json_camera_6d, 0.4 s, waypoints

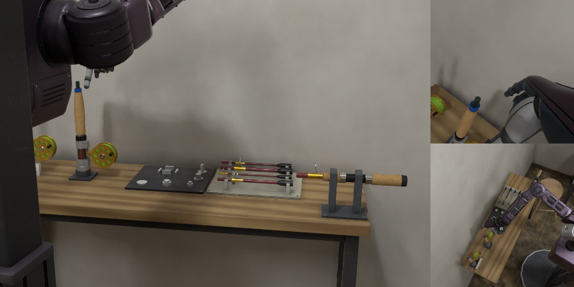R -307 -159 1524, -25 90 36, 7 -36 93, 60, tips 13 -9 104, 13 89 104, 5 37 61, -8 34 54, -18 33 48. Base. Camera 537, 0 -96 -28
{"arm": {"position": [-0.307, -0.159, 1.524], "rotation": [-0.964, -0.264, -0.024, 0.074, -0.355, 0.932], "gripper": 0.060, "thumb": [0.013, -0.009, 0.104], "index": [0.013, 0.089, 0.104], "middle": [0.005, 0.037, 0.061], "ring": [-0.008, 0.034, 0.054], "little": [-0.018, 0.033, 0.048]}, "base": [0.000, 0.000, 0.000]}

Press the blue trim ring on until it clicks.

{"arm": {"position": [-0.241, -0.136, 1.474], "rotation": [-0.873, -0.468, -0.138, 0.007, -0.294, 0.956], "gripper": 0.061, "thumb": [0.013, -0.011, 0.103], "index": [0.014, 0.089, 0.104], "middle": [0.005, 0.037, 0.062], "ring": [-0.008, 0.034, 0.055], "little": [-0.018, 0.033, 0.050]}, "base": [0.000, 0.000, 0.000]}
